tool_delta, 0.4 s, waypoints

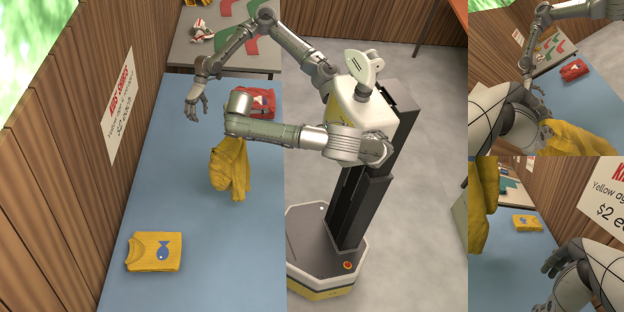R -99 1336 1450, 22 96 -19, -65 0 -76, 51, tips 13 17 134, 25 84 135, 7 85 135, -12 85 132. L 52 1082 1116, 0 100 0, 19 0 -98, 0, tips 19 -50 130, 27 -63 136, 7 -61 135, -11 -56 132. Base. Camera 1590, 3 74 67, 100 -4 0

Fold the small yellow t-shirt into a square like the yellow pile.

R528506480496520508501t500500500i500501500m500500500r500501500 L498497502500501531500t504468480i493526487m499513494r500500500 B500500500
